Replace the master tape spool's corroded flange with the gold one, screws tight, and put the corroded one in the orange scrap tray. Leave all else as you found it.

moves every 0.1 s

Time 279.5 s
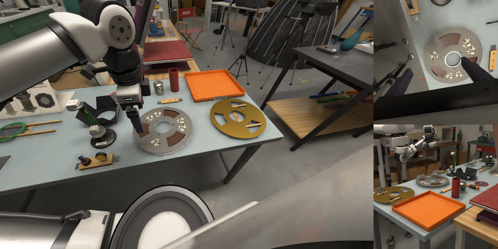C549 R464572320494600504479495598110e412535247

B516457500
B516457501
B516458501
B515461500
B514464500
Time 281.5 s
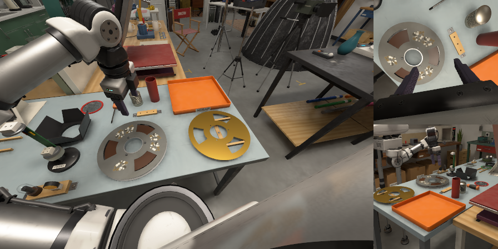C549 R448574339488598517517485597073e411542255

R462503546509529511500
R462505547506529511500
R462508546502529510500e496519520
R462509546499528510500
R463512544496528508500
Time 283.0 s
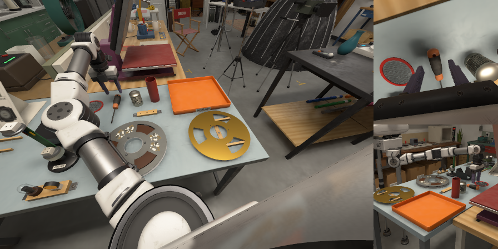C549 R404602392501600500599499516055e427560306

R497509504
hold
hold
R500506499
R500514498
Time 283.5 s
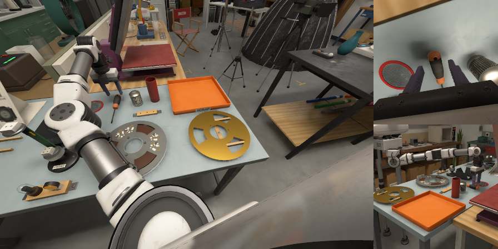C549 R403604392500600500599500516055e427562307

R500519498
R499520498
R500519499
R500517500
R500510500
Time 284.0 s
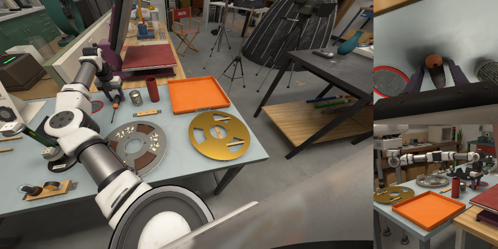C549 R403614392500600500599500516055e424567305

hold
R500500500
R500500500500500500496
hold
hold
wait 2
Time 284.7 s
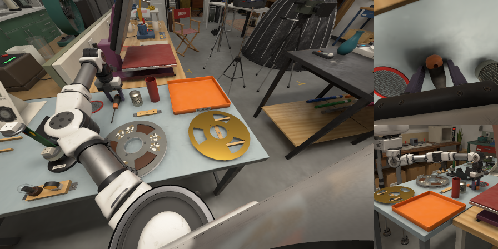C549 R403614391500600500599500516051e424567304

R500500501500500500496
hold
R500500500500500501496
hold
R500500500500500500496
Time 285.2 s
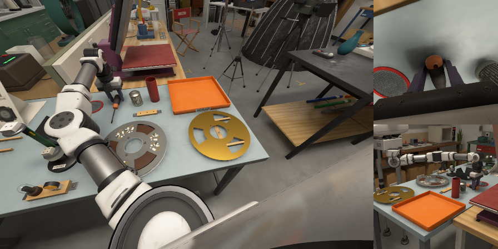C549 R403614392499600500599501516043e424567304

hold
R500500500500500500496
hold
R500500500500500500496
hold
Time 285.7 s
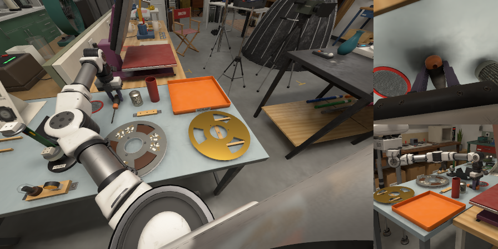C549 R403614392499600500599501516033e424567304

R500500500500500500496
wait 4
R499489500502499500500
R497477501506498501500
R493464503511497502500
R491459505515495503500
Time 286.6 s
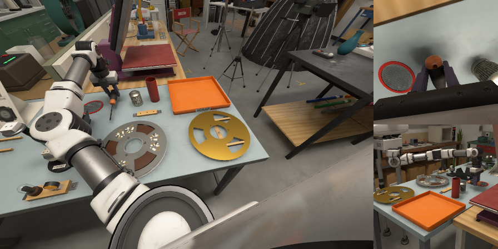C549 R401604393497599511598501520033e422564301

R490459506517494503500
R490462506518493504500e486492474
R490465506518493505500e487495474
R491467505518494505500e487497475
R492469504517494505500
